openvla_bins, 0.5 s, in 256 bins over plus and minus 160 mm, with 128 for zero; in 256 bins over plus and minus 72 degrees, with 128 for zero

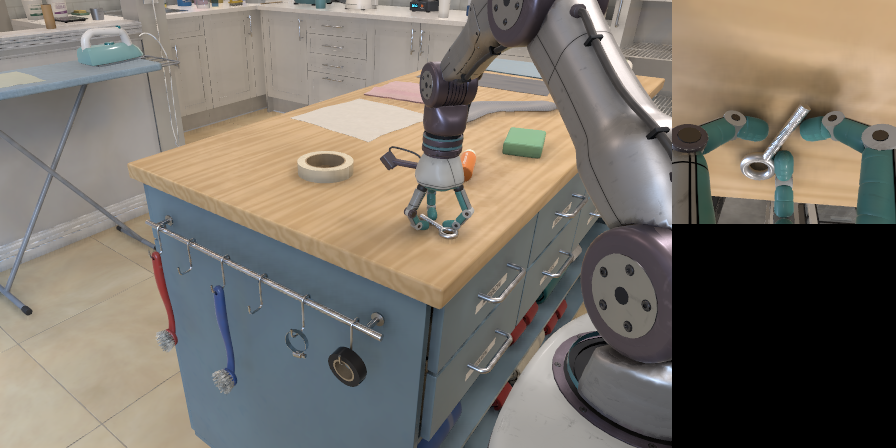R 160 3 835, 1 88 47, 87 -24 44, 26, tips 0 -20 111, 17 10 111, -17 10 111. Camera 1303, -1 -88 -47

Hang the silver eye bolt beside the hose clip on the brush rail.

128 129 128 128 128 128 35 128 133 128 123 126 128 131 126 128
